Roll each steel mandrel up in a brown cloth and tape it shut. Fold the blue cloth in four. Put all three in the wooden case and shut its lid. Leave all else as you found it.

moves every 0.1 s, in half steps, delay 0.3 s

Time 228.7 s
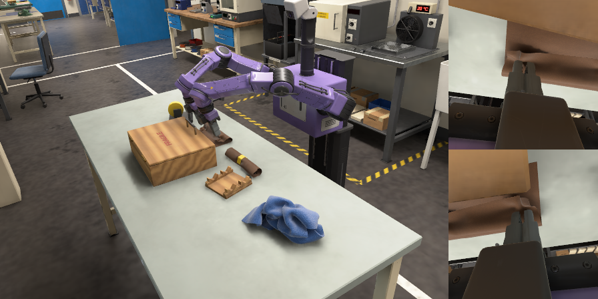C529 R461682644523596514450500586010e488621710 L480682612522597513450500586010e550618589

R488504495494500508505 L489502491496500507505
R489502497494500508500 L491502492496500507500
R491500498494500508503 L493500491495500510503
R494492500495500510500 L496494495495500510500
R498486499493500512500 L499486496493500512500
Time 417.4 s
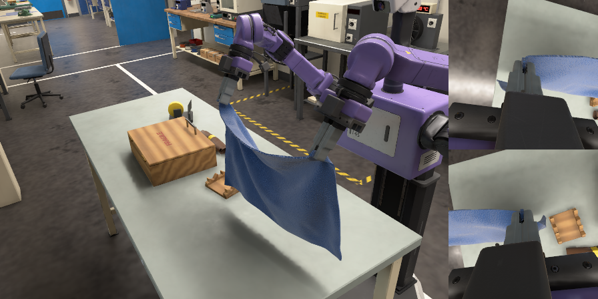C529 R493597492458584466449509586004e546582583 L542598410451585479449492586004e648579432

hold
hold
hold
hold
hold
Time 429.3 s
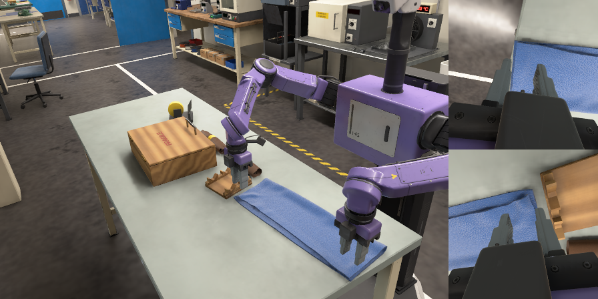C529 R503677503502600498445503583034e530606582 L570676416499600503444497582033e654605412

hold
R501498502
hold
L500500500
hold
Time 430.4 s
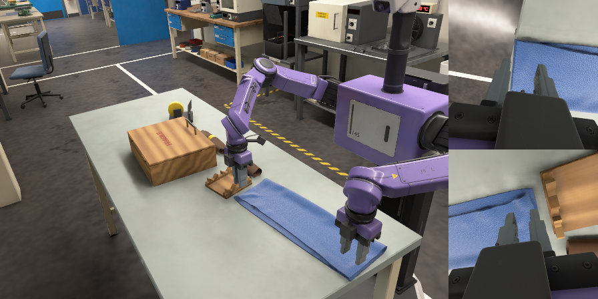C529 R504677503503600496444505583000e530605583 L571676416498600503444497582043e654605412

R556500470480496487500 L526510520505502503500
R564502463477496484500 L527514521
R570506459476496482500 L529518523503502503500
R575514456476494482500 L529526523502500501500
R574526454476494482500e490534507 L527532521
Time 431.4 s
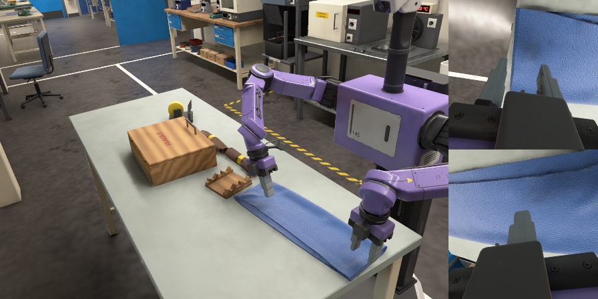C529 R529682489524592469444539573000e527614587 L581685424496600506444493583043e665611410

R509532495 L502516501
L501510502
hold
hold
R500502500
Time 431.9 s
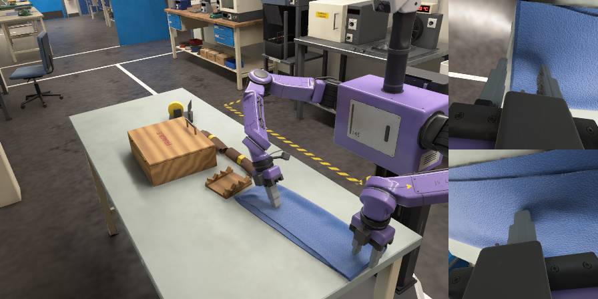C529 R532690487526591467444542572000e526617585 L582689425496600506444493583043e665612410

R500502500
hold
L500500500
L500502500
L499508502
L496516507
L496516507
L497514505
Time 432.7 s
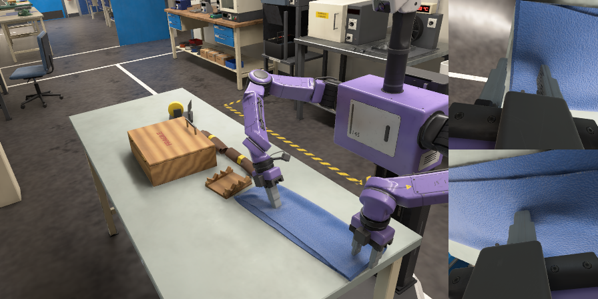C529 R532690487525591467444542572000e526617585 L582690425496600506444493583043e665612410

L499510502
L500510500
L500508500
R500502500499500498500 L500506500
hold
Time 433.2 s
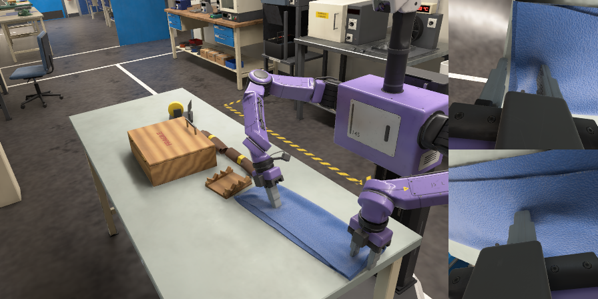C529 R532690487525591467444542572000e526617585 L582692426496600506444493583043e663613410

L500506500499502498495
R499500498500500500500
L501508502500500500495
L499508502
R500502500 L499508502502500499495
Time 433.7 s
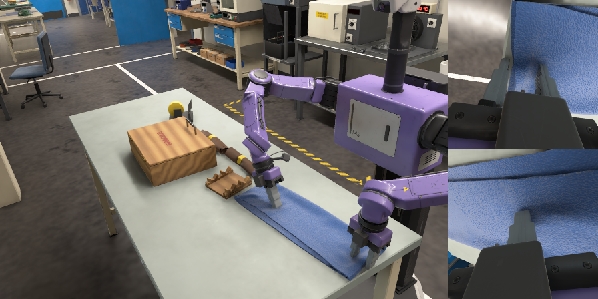C529 R532690487526590466445543571000e526617586 L582692426496600506445493583038e663613410

L497506505502500499500
L497506503502500499495
L497508505502500501500
L499508502502500501495
L497506505502500501500
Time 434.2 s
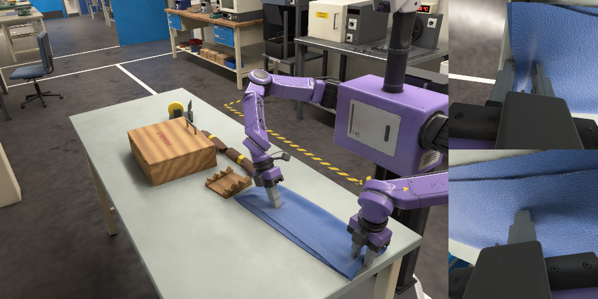C529 R532690487526591466444542572000e526617586 L581692427495600507445491583023e663613410

L499506502502500501495
L497508505
L499508504502500499493
L497508505502500499493
R498502499 L497506505502500499494
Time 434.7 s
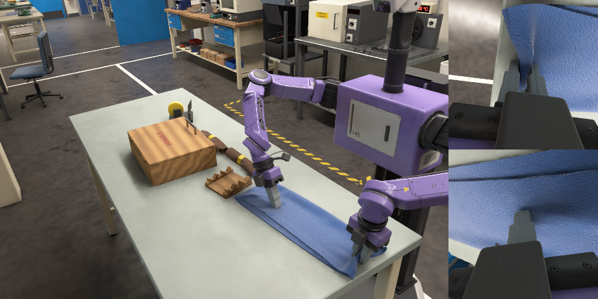C529 R532690487526591466444543571000e526617586 L581692428493599509445488583015e664613409

L499506502500500500494
L499506502
hold
hold
hold
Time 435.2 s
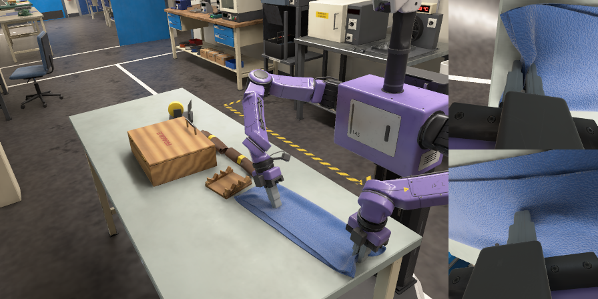C529 R532690487526591466444542572000e526617586 L580691429493599510445488582008e663613410

L498496501502500499500
L498484501504502501500
L496474501505502503500
L496468501505500503500
L495464504505500503500
L495460504507500504500
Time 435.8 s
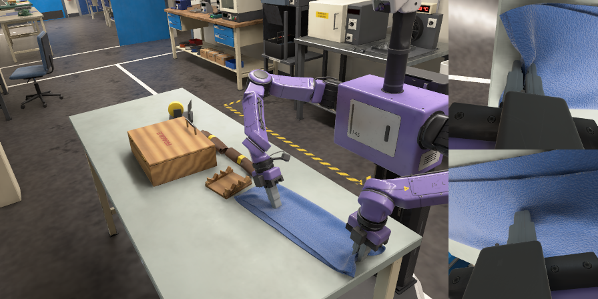C529 R532690487526591466445542572000e526617586 L580689429492599512445486583007e664613410

L493454506507500504500
L492448509508500506500
L489442513508500506500
L485434519510498505500e503490503
L480430524510498505500
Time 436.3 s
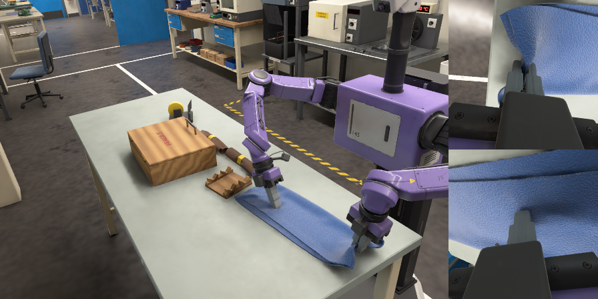C529 R532690487526591466445542572000e526617586 L579680430489598516446481582007e666611410

L475426530510498505500
L471424537507498504500
L465424545505498503500
L459426553500498500500
L452430559498498499500
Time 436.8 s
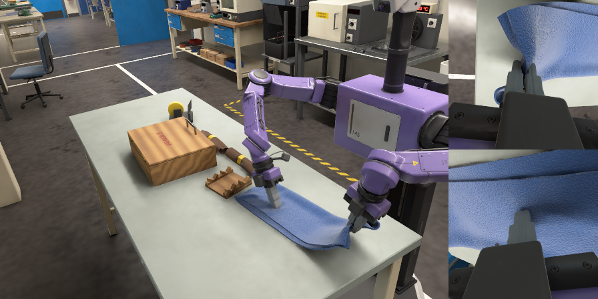C529 R532690487526591466445542572000e526617586 L575665435485596522446473580007e666607412

L448438567495498497500e436446531
L447448569493498496500e429448537
L444458572490498493500e418446548
L444466572484498488500e411444561
L444472572482496487500e408448570
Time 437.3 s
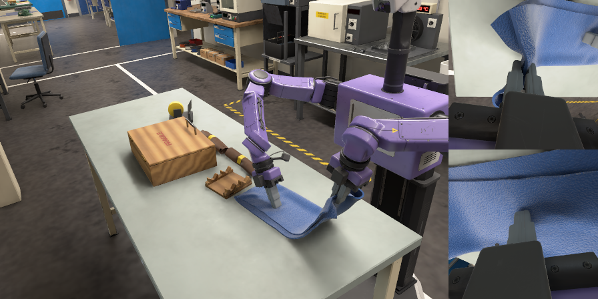C529 R532690487526591466444542572000e526617586 L565651448486597519444476579007e654595418

L444480572482496487500e411456573
L448488567484498488500e416466572
L453494561485498490500e422476570
L457500554485498490500
L462504550487498491500
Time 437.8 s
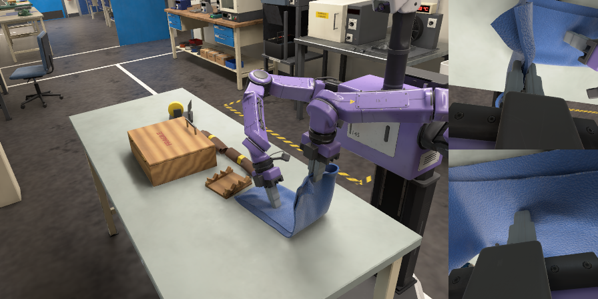C529 R532690487526591466445542572000e526617586 L553645463496600507441492580007e634584432

R500500500 L466508543488498493500
L471508537490498493500
L475510530490500495500
L479510527492500494500
L480510524493500496500
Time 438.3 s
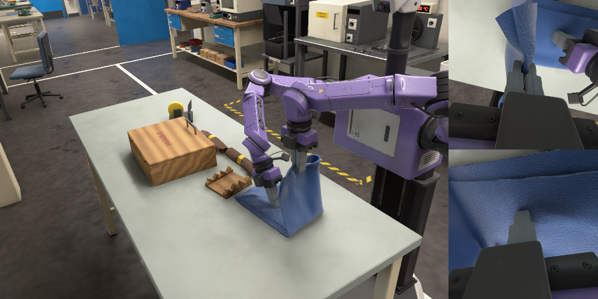C529 R532690487526591466445542572000e526617586 L545646474503600497439504580007e621582446

L483508521495498495500
L490506515
hold
hold
hold
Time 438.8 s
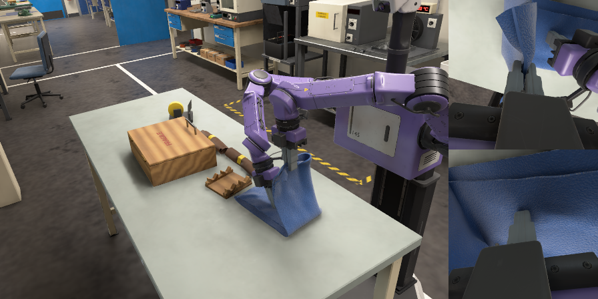C529 R532690487526591466445542572000e526617586 L541648479507599492439510579007e615583453

hold
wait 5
R496482507
R492464517
R489450526e505484532
R487448535502500501500e507484538
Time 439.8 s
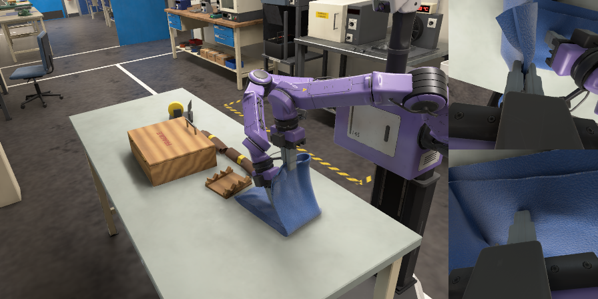C529 R532690487526591466445542572000e526617586 L541648479507599492439510579007e615583453

R483448544505502503500e508484541
R482450555507502504518 L498500501
R480450570510502507500 L495502505498500499500
R479450585512504507509 L493504510e488508508
R478448598513504509500 L488506516496500499500
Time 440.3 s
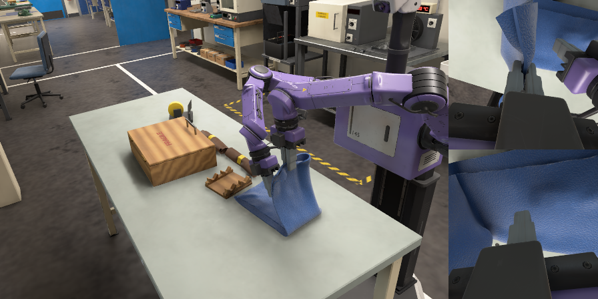C529 R529680494525591467444541572000e528613594 L541648479507599492439510579007e615583453

R479450608513504509506 L485508521496500499500
R480450612515504510500 L482512524495500497500
R481452616518506512506e535496579 L479514529495500497500
R481452616520506511500e537504577 L474518532495502497500
R484458611517506510500 L473520535495502497500
